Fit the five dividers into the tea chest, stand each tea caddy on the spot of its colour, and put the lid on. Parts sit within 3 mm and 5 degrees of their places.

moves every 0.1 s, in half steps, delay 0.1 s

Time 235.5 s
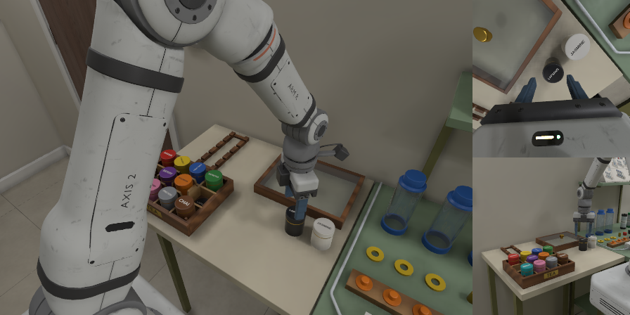C539 R533633370500600500518500402062e485507327

hold
hold
hold
hold
R500514500
R500528500
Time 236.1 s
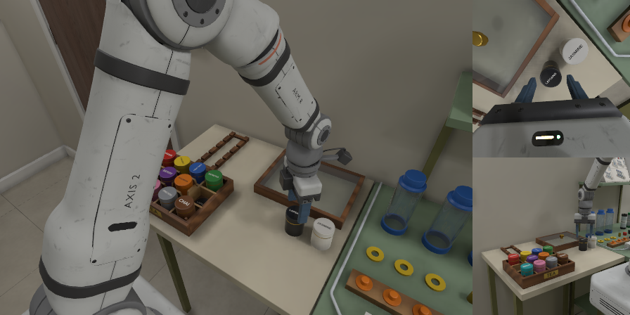C539 R534635370500600499518499402062e487507327

R500530502
R500522500
hold
R500502500502500500500
hold
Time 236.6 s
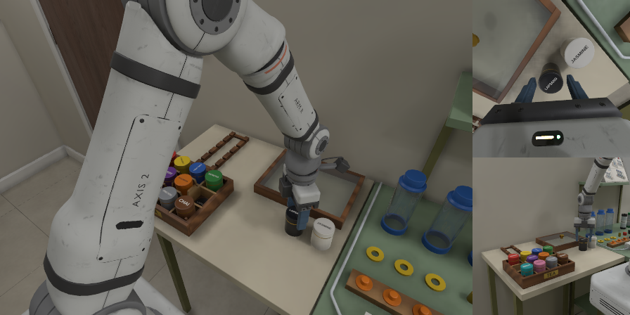C539 R534641370500600499518499402062e490510330

hold
R500500500500500500481
hold
hold
hold
hold
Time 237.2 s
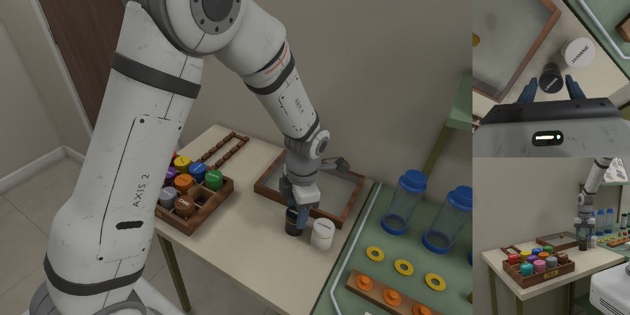C539 R534641370500600500518500402053e490510330

hold
R500494500
R500472500
R500442500
R498416500
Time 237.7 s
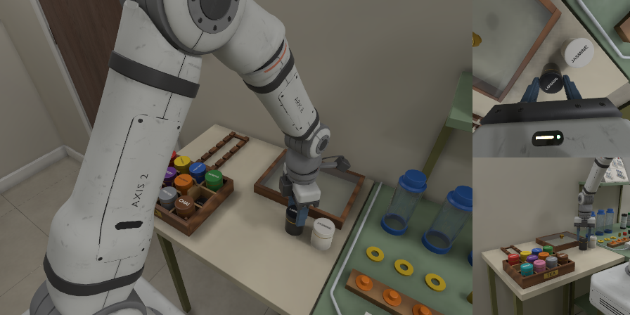C539 R534638370500600500518500402047e489509329

R491406502
R465424511
R434452523
R412478531
R403494534
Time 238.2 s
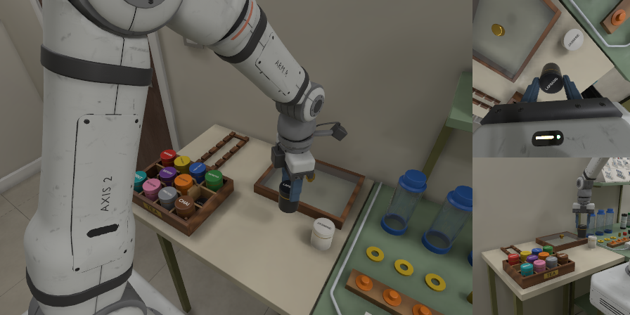C539 R527619372500600500518500402047e476501320

R401500533
R401500533
R401500533
R401500535
R401500535
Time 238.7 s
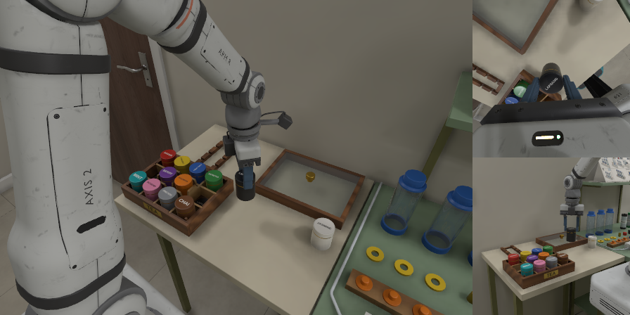C539 R501618381500600500518500402047e466499320

R403502534
R410502533500500500500
R419506528
R443514521
R469522512
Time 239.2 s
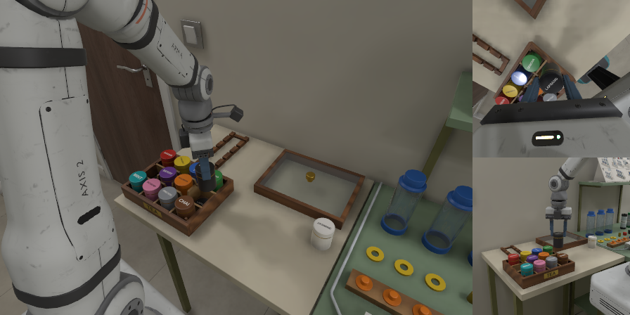C539 R476619390501600500518500402047e458499322

R489516506
R496506501
hold
hold
hold
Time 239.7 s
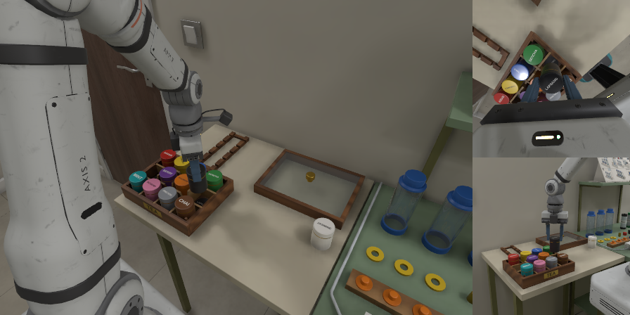C539 R472622392500600500518500402047e457500325

R500520500
R500544498
R500562500
R500564500
R500554500
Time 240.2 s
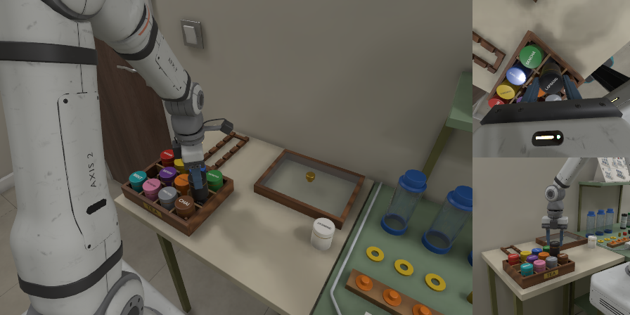C539 R472630392500600500518500402047e459502331

R500538500
R500518498
hold
hold
hold
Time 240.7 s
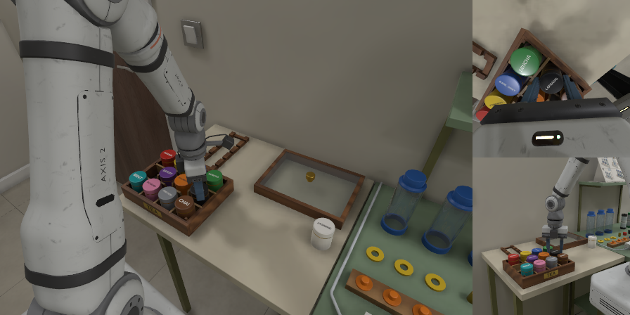C539 R472639392500600500518500402047e460505337

R500500500500500500515
hold
hold
hold
hold
hold
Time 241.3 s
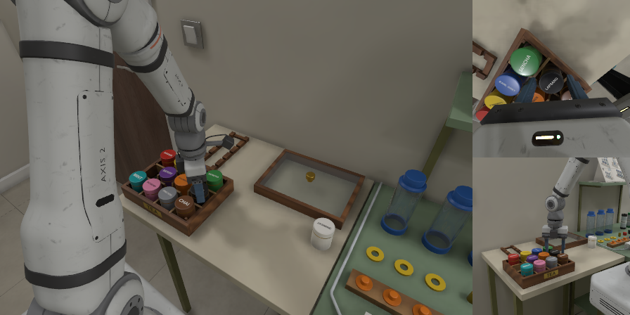C539 R472639392500600500518500402062e460505337

R500494500
R505472497
R518452493
R549462479
R580486467
R597500463
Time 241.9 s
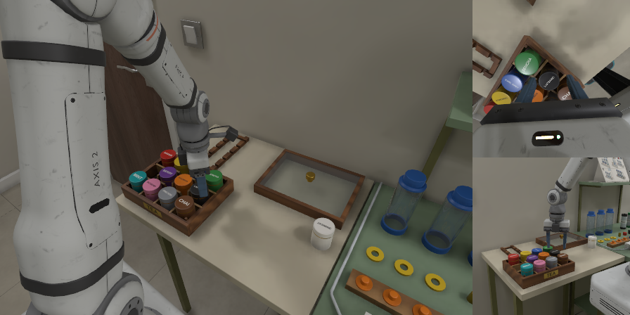C539 R477632390500600500518500402062e461502331

R600500461
R600500459
R600500459
R600500459
R600500461
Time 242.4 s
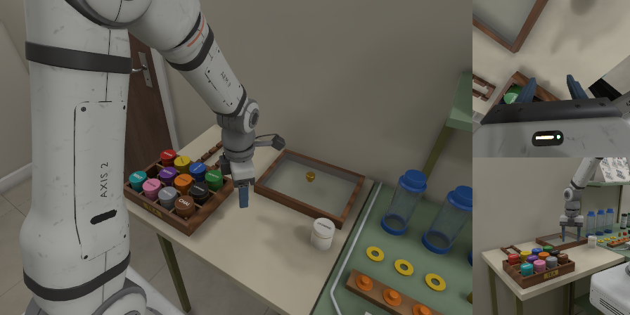C539 R503631379500600500518500402062e471502327

R600500461
R600502459
R600500459
R600500461
R595502464500500500500
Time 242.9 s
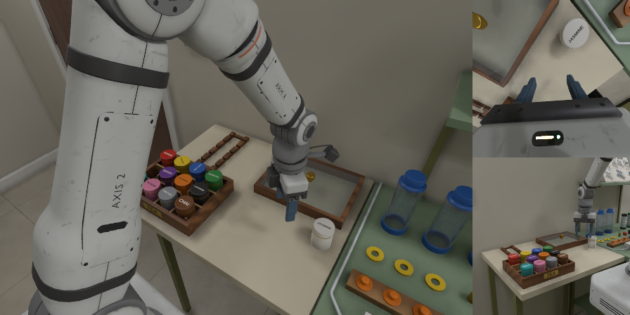C539 R529631368500600500518500402062e483505324

R584504468
R560512475
R534518484
R515514495
R504506499
